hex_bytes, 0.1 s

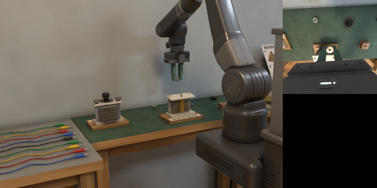R 155 329 1580, 0 100 0, 90 0 44, 23. Base. Camera 494, -1 25 97, 100 3 0

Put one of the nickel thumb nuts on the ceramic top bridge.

6FA8258038028037DCFEE800800800
